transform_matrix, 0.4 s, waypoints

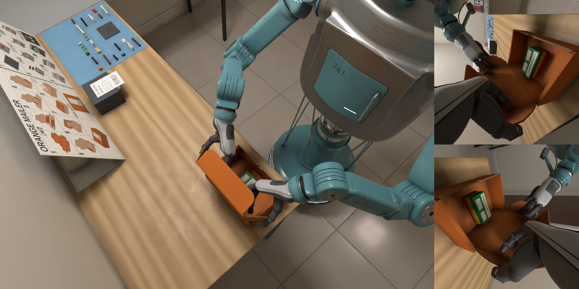R 594 -104 149, 70 -17 -69, 19 98 -5, 45, tips 15 13 124, 21 58 126, 4 88 125. L 594 95 149, 70 16 -70, -19 98 4, 46, tips 14 -9 124, 21 -59 126, 4 -82 125. Base. Camera 742 183 892, -24 -38 -89, -77 63 -6
right matrix: -0.685 0.188 0.704 0.594 0.095 0.981 -0.170 -0.104 -0.722 -0.049 -0.690 0.149; gripper: 0.045; thumb: 0.015 0.013 0.124; index: 0.021 0.058 0.126; middle: 0.004 0.088 0.125
left matrix: -0.692 -0.190 0.696 0.594 -0.108 0.981 0.161 0.095 -0.714 0.036 -0.699 0.149; gripper: 0.046; thumb: 0.014 -0.009 0.124; index: 0.021 -0.059 0.126; middle: 0.004 -0.082 0.125
base: 0.000 0.000 0.000

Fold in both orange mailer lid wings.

right matrix: -0.640 0.446 0.626 0.588 0.238 0.889 -0.390 -0.098 -0.731 -0.100 -0.675 0.150; gripper: 0.034; thumb: 0.015 0.021 0.124; index: 0.021 0.050 0.124; middle: 0.004 0.085 0.125
left matrix: -0.643 -0.449 0.620 0.588 -0.248 0.888 0.386 0.089 -0.725 0.094 -0.683 0.150; gripper: 0.035; thumb: 0.015 -0.018 0.124; index: 0.021 -0.051 0.124; middle: 0.004 -0.080 0.125
